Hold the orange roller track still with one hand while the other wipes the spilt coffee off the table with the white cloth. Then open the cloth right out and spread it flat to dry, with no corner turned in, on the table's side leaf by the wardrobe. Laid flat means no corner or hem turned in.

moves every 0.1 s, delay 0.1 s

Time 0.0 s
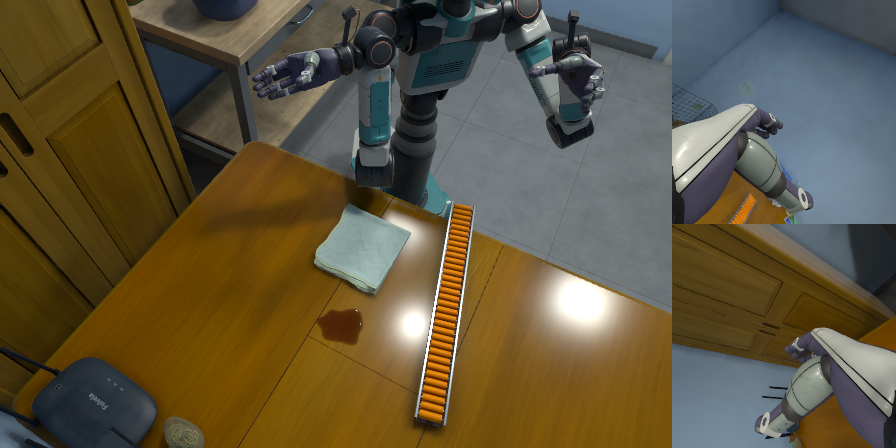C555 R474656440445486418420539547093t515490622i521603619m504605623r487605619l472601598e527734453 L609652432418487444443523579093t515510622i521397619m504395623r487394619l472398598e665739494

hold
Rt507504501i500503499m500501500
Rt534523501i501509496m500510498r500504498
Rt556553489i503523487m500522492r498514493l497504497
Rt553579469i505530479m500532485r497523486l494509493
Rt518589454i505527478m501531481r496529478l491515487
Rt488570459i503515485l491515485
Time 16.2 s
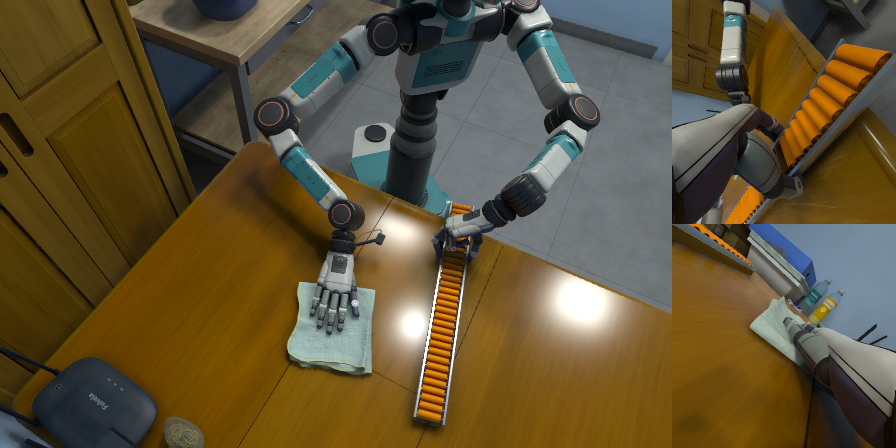C555 R506768374493593465483464408026t555604574i525641591m502651595r480642592l460620581e466721480 L572752400488591461596500472057t515491623i523419623m506420623r492472564l483468556e649712472

R531511487505497499500t501499501m502490511
R521511476505496499500i503495506m504490511r504496506
R507511471506495499500i504495506m506490511r505496506
R491511472506496500500i505496505
R477512480506497500500t501499500i504496505m505490510r503496504
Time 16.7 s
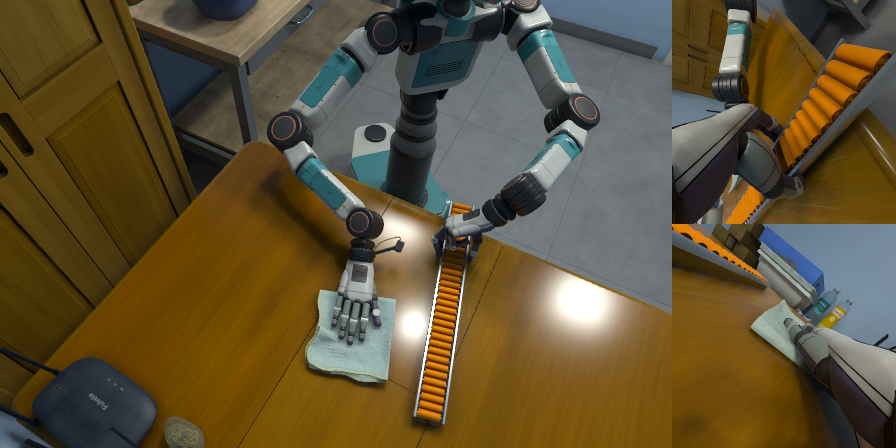C555 R514768362495593463487463408026t555604575i527639593m504649598r483641594l460620581e475726472 L572752400488591461596501472057t515491623i523419623m506420623r492472564l483468556e649712472

R468512490506497499500m503491509r501498502
R462511501507498499500m500491509 Lt498487498i500504500m500511498r500499498l501501500
R462511513507500499500i497496504m497491509r497498502
R469511523506500499500t499501500i496496505m495491509r496498502
R480511531506500499500i495496505m494491510r495497502
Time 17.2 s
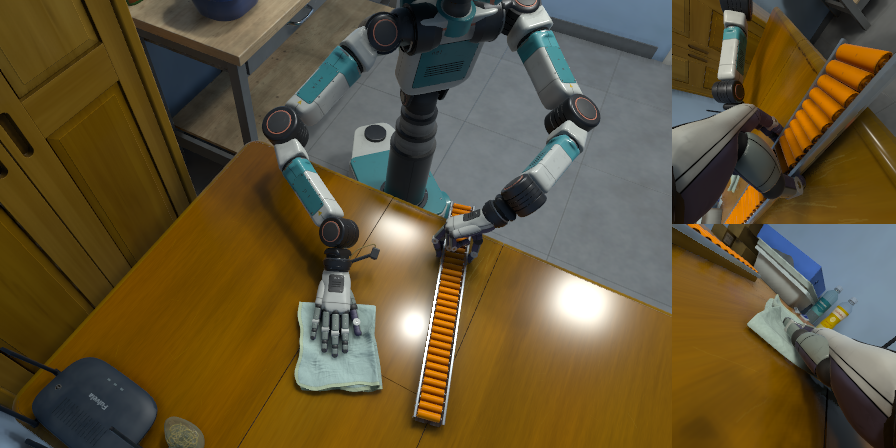C555 R499768364496593463493463407027t557603574i530640592m509650596r486642592l460620581e467720478 L572752400488591461596501472056t515491623i524419623m506419623r492471564l483469556e649712472

R495511534506500499500i495496505m493491510r495496504
R511511532505500499500i496495506m494490511
R524511524505500499500i497495506
R533511514505499499500t501499501i499494506m499489512r500495505
R537511502505497499500i501494507m502489512r502495505
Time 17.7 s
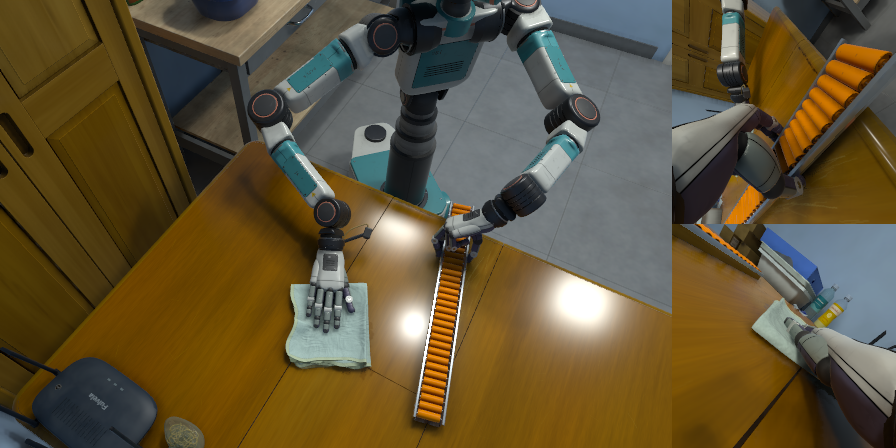C555 R503768376497593464493464407026t554605574i523641591m499651595r479642591l460620581e462719484 L572752400488591461596501472056t515491623i524419623m506419623r492471564l483469556e649712472

R536512491i503494507m505489512r504495505
R528512480505496500500i505495506m507489512r505496506
R517512472506495500500i506495506m508489512r505495506
R502512470i506495505m508489511r505496506
R487512473506496500500t501499500i505495505m507489511r504496505
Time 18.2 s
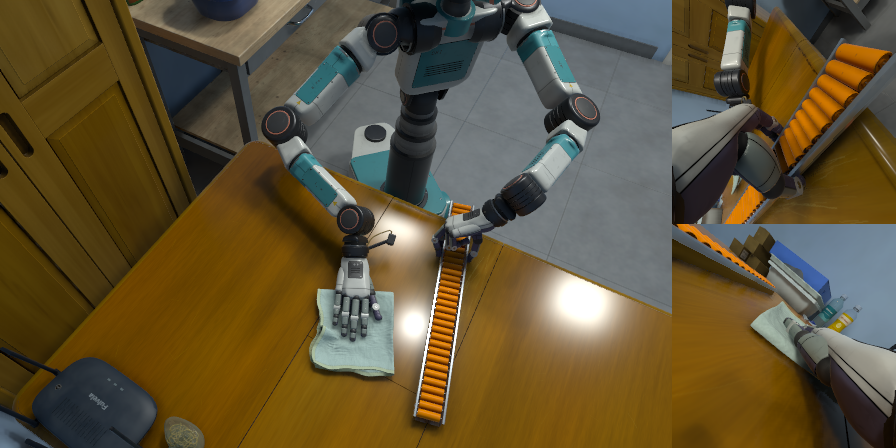C555 R515768364499593463497463407026t556604575i527639593m503649598r483641594l460620581e473726475 L572752400488591461596501472056t515491623i524419623m506419623r492471564l483469556e649712472

R475512480m505489510r502497504
R466512489507498500500t499500500i500496504m502490509r499497503
R461512499507499500500m498491509r497497503
R460512510507500500500t499501500i496497504m495491509r496497503
R465512520i495497504m493491510r495497503
